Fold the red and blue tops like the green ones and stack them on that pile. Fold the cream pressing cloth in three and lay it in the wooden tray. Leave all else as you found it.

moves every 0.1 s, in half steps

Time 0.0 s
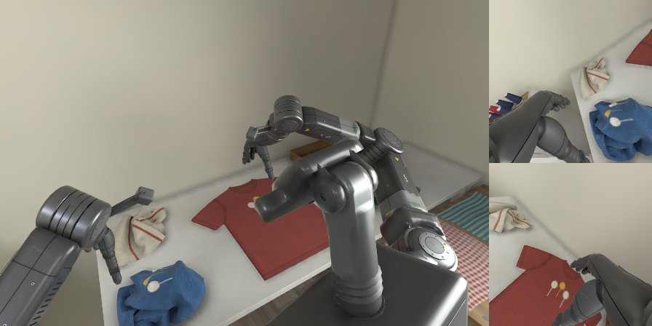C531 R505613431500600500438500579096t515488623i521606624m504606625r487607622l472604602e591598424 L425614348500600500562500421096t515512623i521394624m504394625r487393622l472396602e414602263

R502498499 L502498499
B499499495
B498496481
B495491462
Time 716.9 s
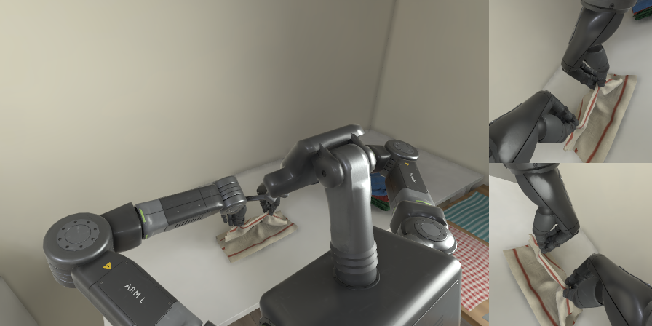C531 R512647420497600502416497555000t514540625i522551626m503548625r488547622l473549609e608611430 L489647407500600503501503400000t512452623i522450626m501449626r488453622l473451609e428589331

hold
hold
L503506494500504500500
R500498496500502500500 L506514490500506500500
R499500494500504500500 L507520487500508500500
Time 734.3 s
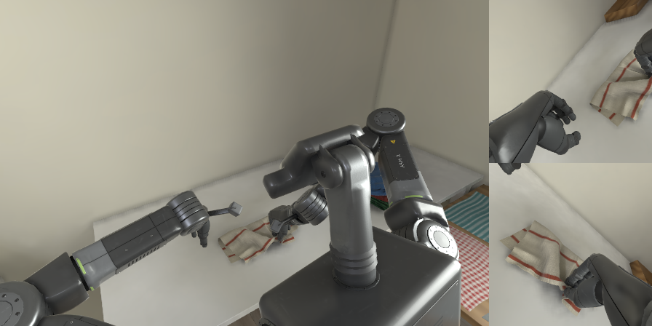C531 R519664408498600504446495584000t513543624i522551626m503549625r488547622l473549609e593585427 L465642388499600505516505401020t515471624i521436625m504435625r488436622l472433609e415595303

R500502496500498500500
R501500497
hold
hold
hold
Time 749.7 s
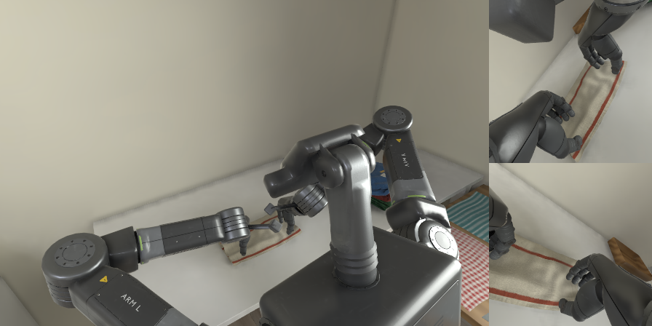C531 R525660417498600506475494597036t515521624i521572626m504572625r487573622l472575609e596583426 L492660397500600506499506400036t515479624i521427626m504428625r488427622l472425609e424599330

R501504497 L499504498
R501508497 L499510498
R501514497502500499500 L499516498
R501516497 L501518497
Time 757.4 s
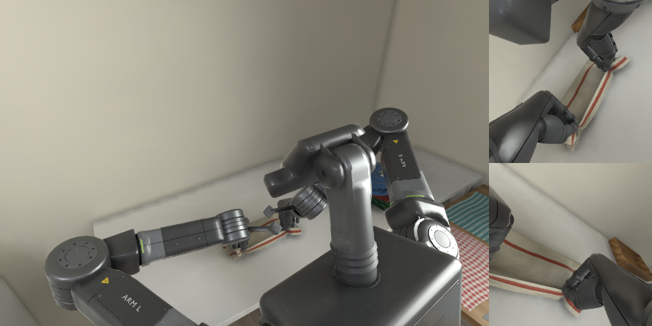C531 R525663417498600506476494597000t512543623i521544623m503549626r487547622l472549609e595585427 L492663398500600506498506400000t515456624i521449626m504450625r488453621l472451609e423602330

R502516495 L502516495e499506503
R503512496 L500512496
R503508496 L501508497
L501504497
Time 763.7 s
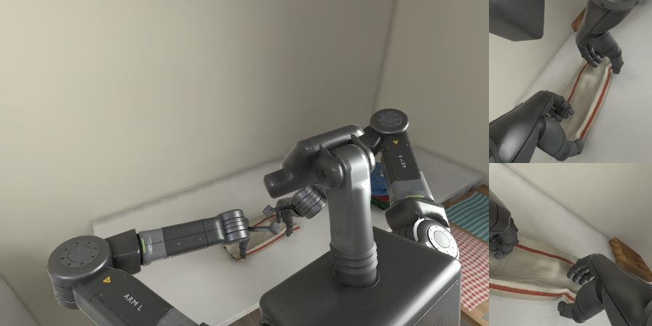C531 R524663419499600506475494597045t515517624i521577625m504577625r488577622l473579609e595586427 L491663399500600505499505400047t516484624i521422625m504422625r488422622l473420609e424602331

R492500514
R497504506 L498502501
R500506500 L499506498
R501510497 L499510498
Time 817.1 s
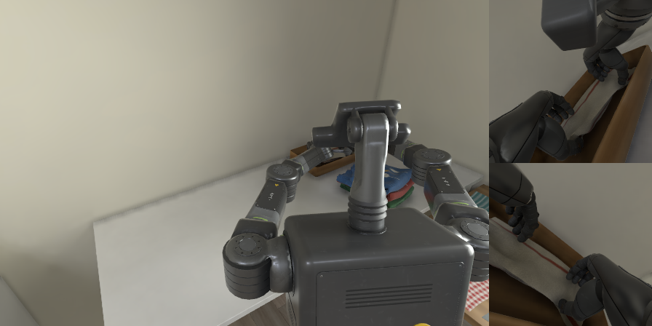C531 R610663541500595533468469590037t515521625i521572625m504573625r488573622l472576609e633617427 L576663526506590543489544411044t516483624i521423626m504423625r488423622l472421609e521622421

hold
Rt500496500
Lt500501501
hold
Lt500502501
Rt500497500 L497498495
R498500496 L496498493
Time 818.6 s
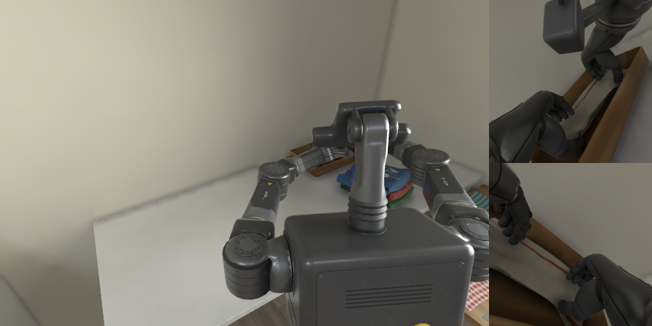C531 R610663541500595533469469590038t515519625i521572625m504573625r488573622l472576609e632618427 L576663522505590544490544411044t515482624i521423626m504423625r488423622l472421609e515622423

R499502498t501500500 L500500484e492514502
R499502498 L500500484t500505500e492510502
L499500485
Rt500500499 L500500487
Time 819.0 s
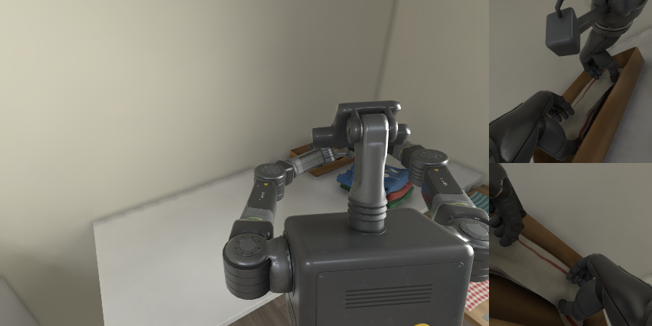C531 R610663542500595533469469590038t515520625i521572625m504573625r488573622l472576609e631618428 L576662520505590543489543411045t515483624i521423626m504423625r488423622l472421609e512623423

R496502497 L500500487t500505500
L501500488
R496500497 L501500488
L500500491
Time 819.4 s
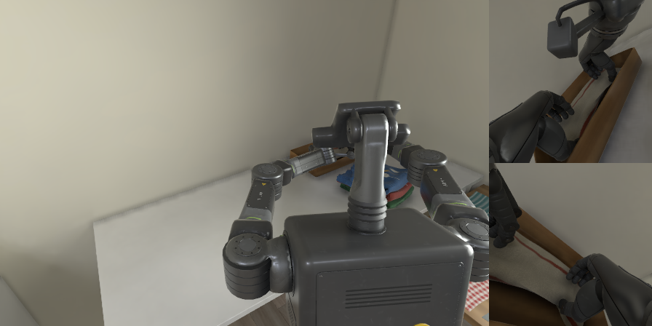C531 R610663542500595533469469590037t515521624i521572625m504573625r488573622l472576609e631619428 L577662518505590543489543411045t515483624i521423626m504423625r488423622l472421609e510623424

Rt500500501 L500500491
hold
hold
hold
R498490496 L501490497
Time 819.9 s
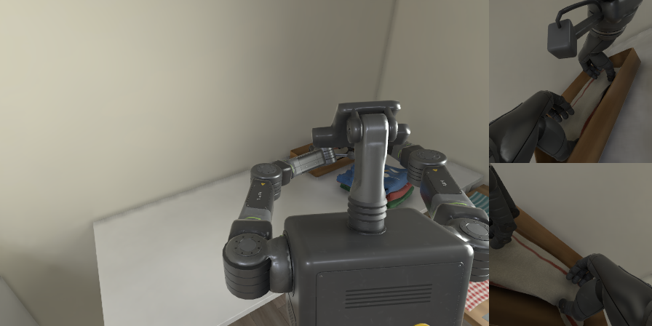C531 R610663542500595533469469590037t515521624i521572625m504573625r488573622l472576609e631618428 L577662517505590543489543410046t515484624i521423626m504423625r488423622l472421609e510623424

R498480496 L502480499
R498468496 L501468502t500502501
R499460494 L499460503t500497500
R498454492 L495456503500500500500
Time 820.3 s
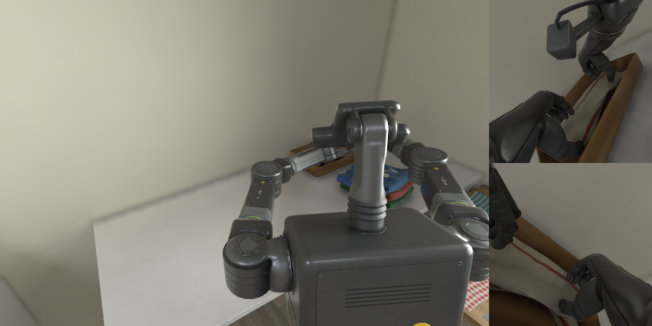C531 R610659542500595533469469590037t515521625i521572625m504573625r488573622l472576609e631616428 L577658518505590543489543410048t515487625i521423626m504423625r488423622l472421609e510621424

R499454494501500502500 L493456504
R498452496503500505500 L489454506496498500500t500498500
R501454497505500509500 L483454507491498500500
R504454498504500512500 L478456505488496499500
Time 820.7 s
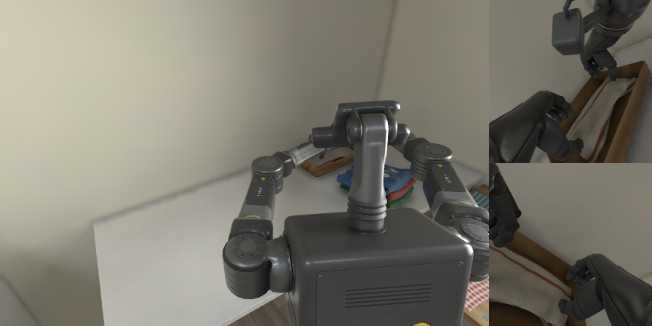C531 R610651542498594534469467589037t515521625i521572625m504573625r488573622l472576609e633613427 L576651519504591541490541410045t515484624i521423626m504423625r488423622l472421609e511616424

R504456500504500512500 L472458504491496500500
R504462503503500510500 L471464502491498500500
R504468503504500507500 L469466501494498501500
R503472501504500507500 L470472500494498501500
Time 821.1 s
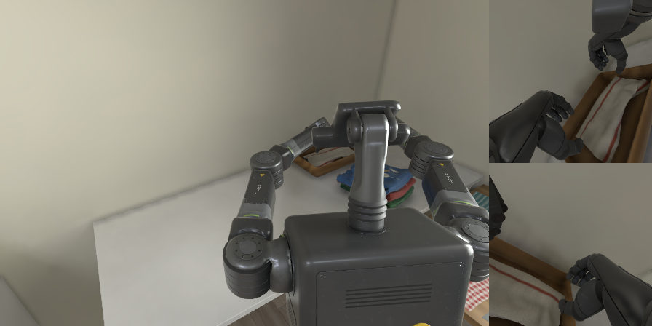C531 R611644543491593536472463589037t515521625i521572625m504573625r488573622l472576609e632612428 L571643520504594535491535407045t515483624i521423626m504423625r488423622l472421609e510612424

R503476501503500505500 L475478500496498500500
R502482499502500504500 L486486499
hold
hold
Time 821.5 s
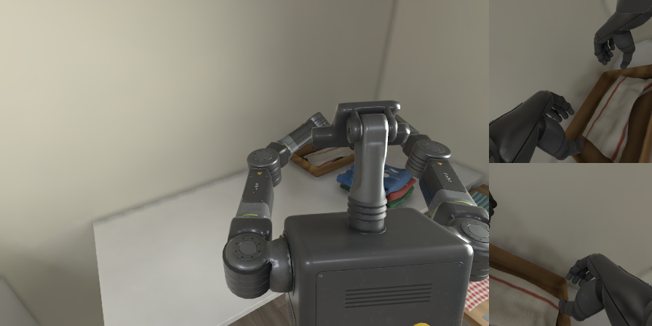C531 R611640545488592537473461588037t515521625i521572625m504573625r488573622l472576609e630611428 L567640521503594533492533406045t515483624i521423626m504423625r488423622l472421609e509611424

L498498496
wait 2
R498498492
L497498499
R498498492
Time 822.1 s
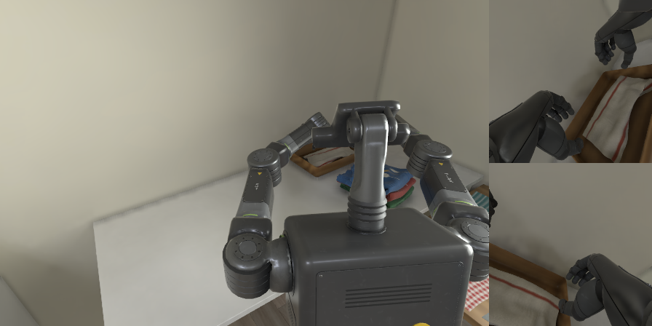C531 R611640544488592537473461588037t515521625i521572625m504573625r488573622l472576609e631611428 L567640521503594533492533406045t515483624i521423626m504423625r488423622l472421609e509611424

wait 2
L498498496
hold
R498490492t500495499i500506500m500505500r500505500l500505500
R500476491t500489499i500511500m500511500r500511500l500511500
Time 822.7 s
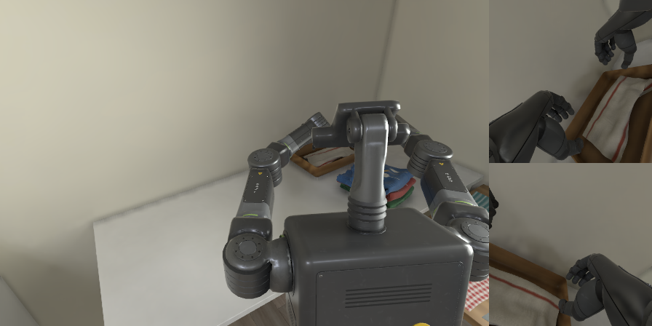C531 R611640544488592537473461588039t515520625i521574625m504574625r488574622l472577609e631611428 L567640521503594533492533406045t515483624i521423626m504423625r488423622l472421609e510611424

R501460490497500499500t500484500i500516500m500516500r500514500l500515500
R501450486t500482500i500517500m500517500r500516500l500515498
R499444482497500499500t500482500i500518500m500518500r500518500l500514495
R506442478496500497500t500483499i500516499m500517500r500517500l500512494
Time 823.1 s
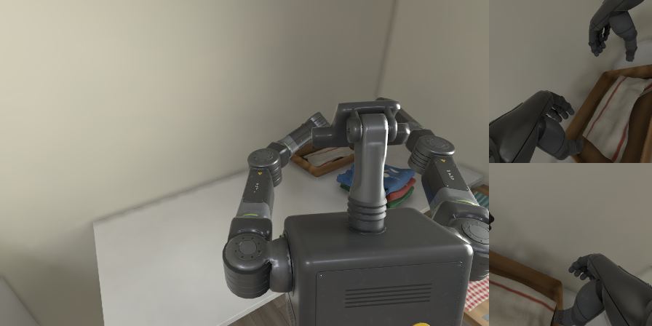C531 R612633543488593536473462588074t515502624i521592626m504591625r488591622l472594608e631607427 L567640521503594533492533406045t515483624i521423626m504423625r488423622l472421609e509611424

R507438476495500498500i500511499m500512500r500510499l500509495e498462492
R509438470494502497500r500507499l500504498 Le508494498
R510440463494504497500
R511444458492504498500
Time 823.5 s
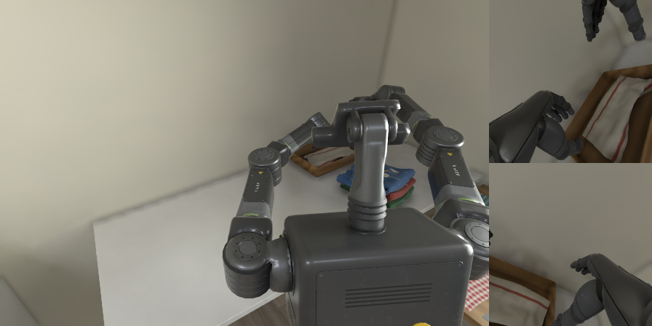C531 R614620538491594532473466590096t515488623i521604625m504606625r488606621l472604602e634598425 L567640521503594533492533406045t515483624i521423626m504423625r488423622l472421609e510609424

R512450455493502499500l500501500
R509456459493502499500
R508464459495502498500
R507470462495502498500
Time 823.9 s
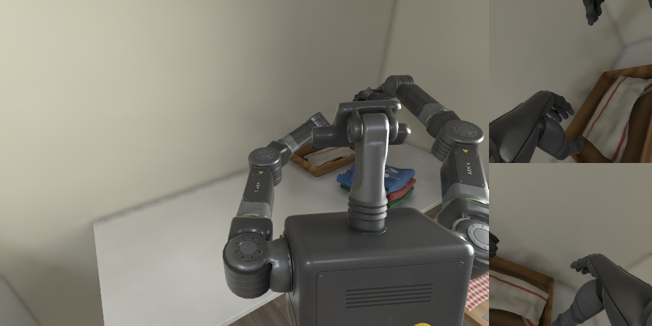C531 R617612531492596528474471592096t515488623i521604625m504606625r488607621l472603603e641593420 L567640521503594533492533406045t515483624i521423626m504423625r488423622l472421609e510610424

R506478469
R502486483
R499494494499500498500
hold
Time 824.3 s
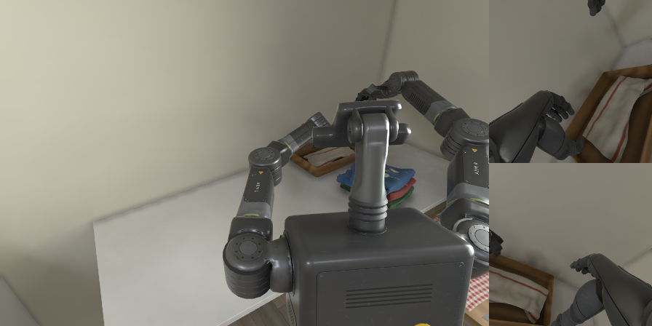C531 R618610527493596527475472593096t515488623i521604625m504606625r488607621l472603603e644591418 L567640521503594533492533406045t515483624i521423626m504423625r488423622l472421609e510610424

hold
hold
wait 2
R497496499
hold
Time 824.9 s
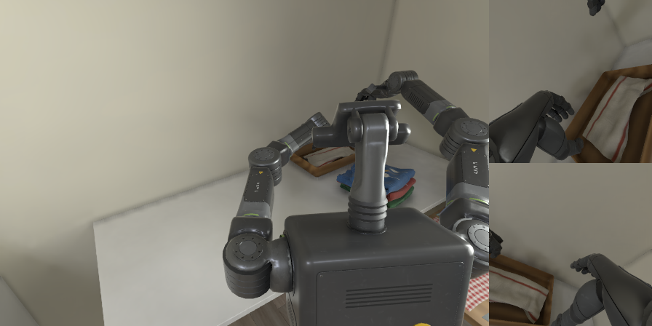C531 R618609527493596527475472593096t515488623i521604625m504606625r488607621l472603603e644591418 L567640521503594533492533406045t515483624i521423626m504423625r488423622l472421609e510610424

R496498497
hold
hold
hold
B500500495
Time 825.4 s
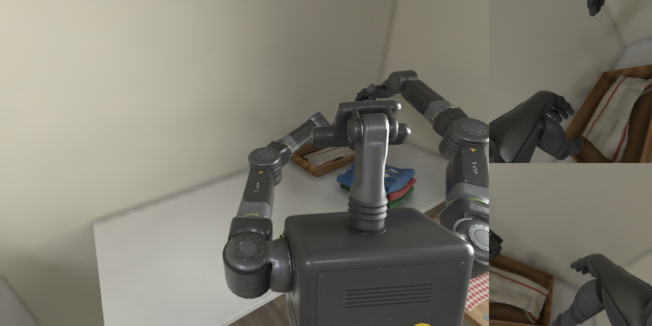C531 R618609527493596527475472593096t515488623i521604625m504606625r488607621l472603603e643591419 L567640521503594533492533406045t515483624i521423626m504423625r488423622l472421609e510610424

B500500482
B500500467
B500500461
B500500469
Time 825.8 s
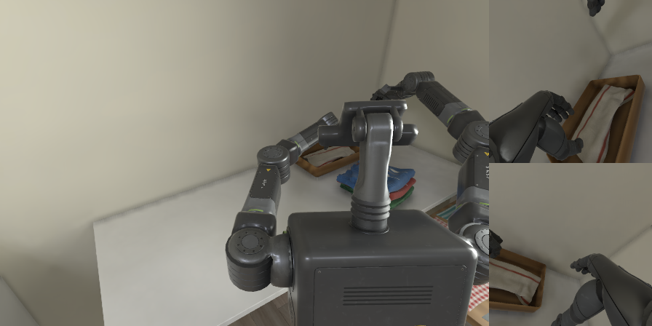C531 R631610523495596527481473594096t515488623i521604625m504606625r488607621l472603603e651591411 L580640520505594532486533407045t515483624i521423626m504423625r488423622l472421609e518610427

hold
hold
hold
hold
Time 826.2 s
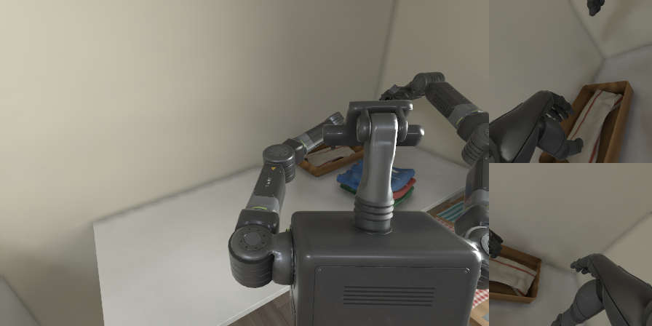C531 R638609520496596527484472595096t515488623i521604625m504606625r488607621l472603603e653591409 L587640519506594532483533407045t515483624i521423626m504423625r488423622l472421609e520610428

hold
hold
hold
hold
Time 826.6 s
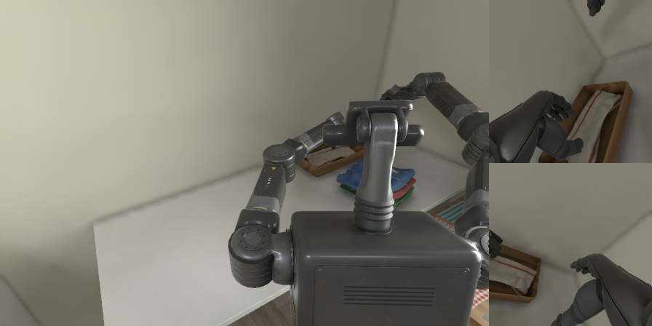C531 R639609520496596527485472595096t515488623i521604625m504606625r488607621l472603603e653591409 L588640518506594532482533407045t515483624i521423626m504423625r488423622l472421609e520610428

hold
hold
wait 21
L497504504502502499500
L498510513504504500500
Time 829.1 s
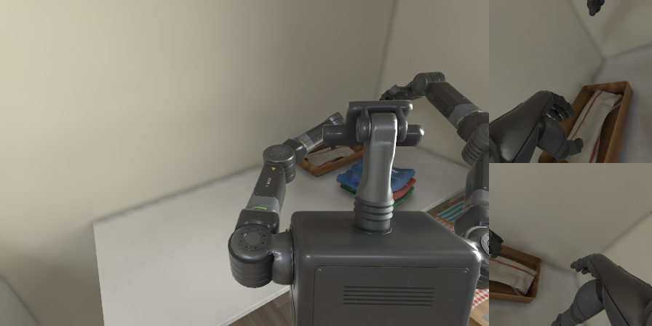C531 R638609520496596527485472595096t515488623i521604625m504606625r488607621l472603603e653591409 L588641519507594533482533407045t515483624i521423626m504423625r488423622l472421609e520610428

L496516518504504500500
R498498496 L495520521506506499500
L496524522508506498500
L495528521508508498500
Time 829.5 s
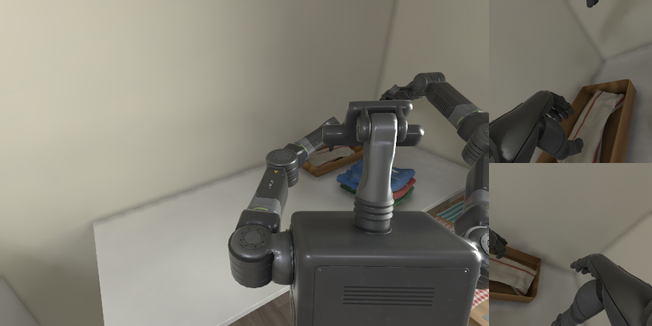C531 R638610520496596527485472595096t515488623i521604625m504606625r488607621l472603603e653591409 L588646524509593536478537410045t515483624i521423626m504423625r488423622l472421609e522613427

L497532515508508498500
L497536511508506498500
L498538505
L499536503502502499500
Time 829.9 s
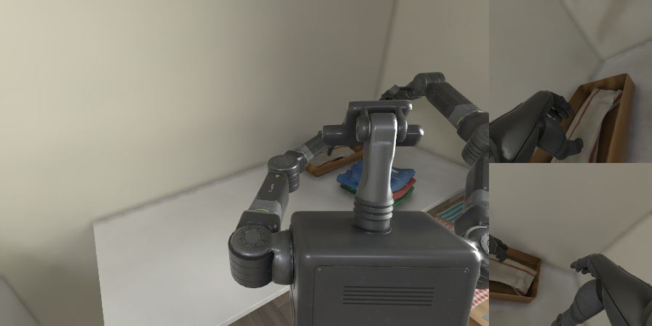C531 R638610520496596527485472595096t515488623i521604625m504606625r488607621l472603603e653591409 L588653527511591539476541412045t515483624i521423626m504423625r488423622l472421609e523618427

L499534498
L498530496
L497526495
L497522495
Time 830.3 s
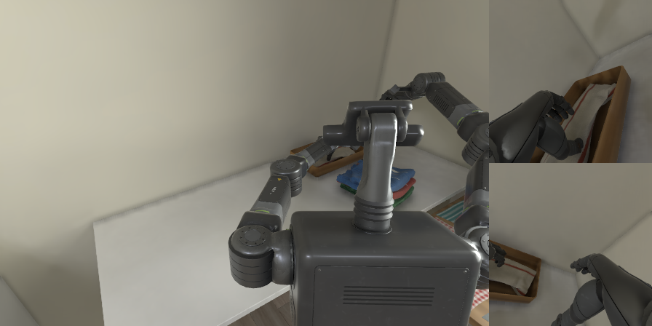C531 R639610520496596527485472595096t515488623i521604625m504606625r488607621l472603603e653591409 L588659527511591539475541412045t515483624i521423626m504423625r488423622l472421609e525621426

L495512496
L497504495
hold
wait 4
L496496493
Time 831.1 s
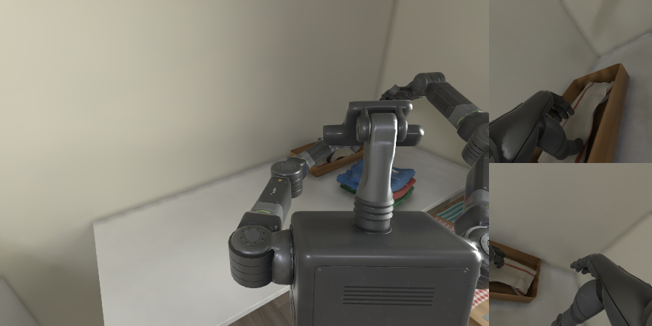C531 R638610520496596527485472595096t515488623i521604625m504606625r488607621l472603603e653591409 L588661527511591539475541412045t515483624i521423626m504423625r488423622l472421609e526622426

hold
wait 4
L497498495
L497500495
L497502495
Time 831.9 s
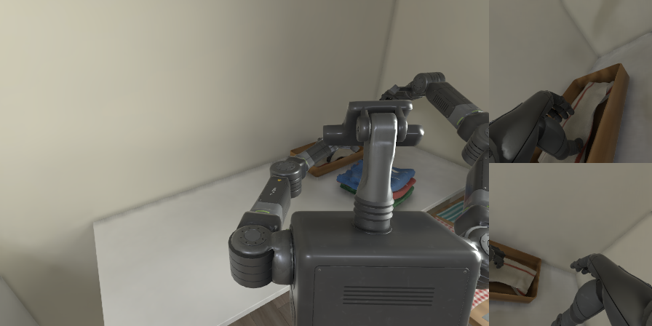C531 R638610520496596527485472595096t515488623i521604625m504606625r488607621l472603603e653591409 L588661527511591539475541412045t515483624i521423626m504423625r488423622l472421609e525623426

L497504495
L495506496
L495506496
L495504496
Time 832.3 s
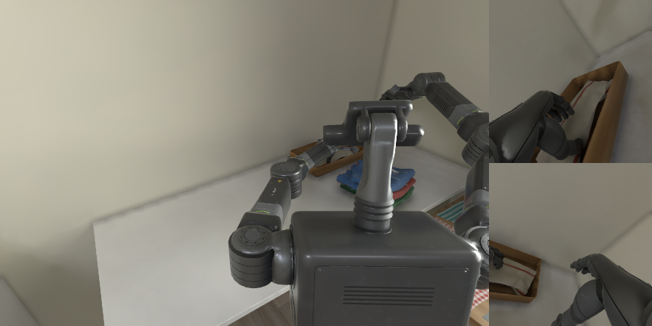C531 R638610520496596527485472595096t515488623i521604625m504606625r488607621l472603603e653591409 L588662527511591539475540412045t515483624i521423626m504423625r488423622l472421609e525623426

hold
L497500495
hold
Lt500501500
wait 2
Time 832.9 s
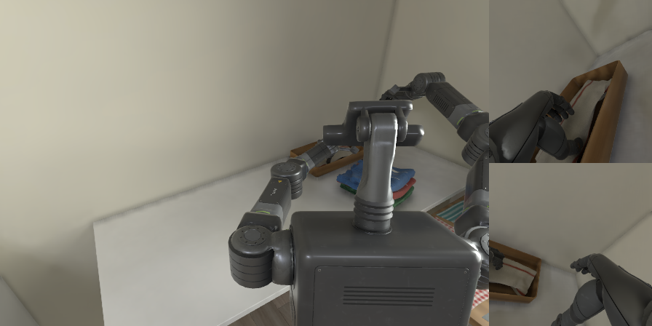C531 R638610520496596527485472595096t515488623i521604625m504606625r488607621l472603603e653591409 L588663527511591539475540412044t515482624i521423626m504423625r488423622l472421609e526624426

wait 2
L497498495t501502500
L498500492
L499500489
L500498487t501503501
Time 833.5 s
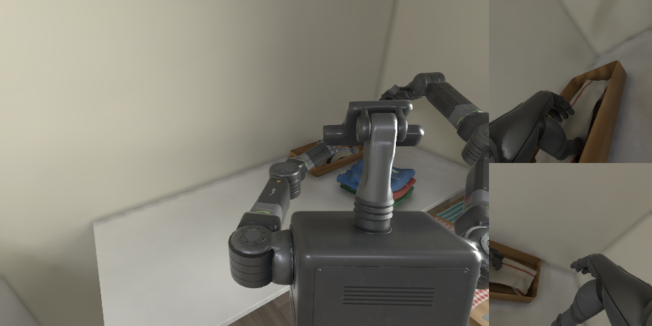C531 R638610520496596527484472595096t515488623i521604625m504606625r488607621l472603603e653591409 L588663526511591539475541412043t515482624i521423626m504423625r488423622l472421609e525624426

L500498484
L499498485t501504501
L499500485
L499500485t500504500
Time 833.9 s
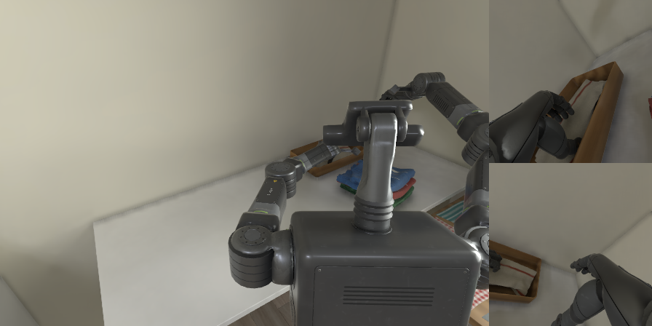C531 R638610520496596527485472595096t515488623i521604625m504606625r488607621l472603603e653591409 L589663524511591539475541412044t515482625i521423626m504423625r488423622l472421609e521624427

L500500487t500505500
L500500487
L501500488e498496501
L499502489
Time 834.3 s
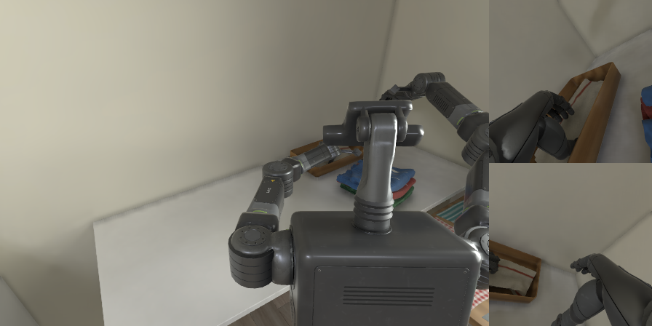C531 R638610520496596527485472595096t515488623i521604625m504606625r488607621l472603603e653591409 L589663522511591539475541412044t515482624i521423626m504423625r488423622l472421609e519624428

hold
Lt501505500
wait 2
L498500496
hold
L498494496t500505501
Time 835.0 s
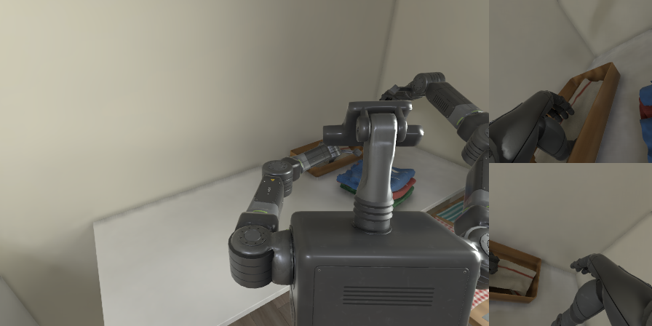C531 R638610520496596527485472595096t515488623i521604625m504606625r488607621l472603603e653591409 L589663522511591539475540412045t515483624i521423626m504423625r488423622l472421609e519623428

L497482499
L496468500
L495458503t501500500
L495456503t500497500
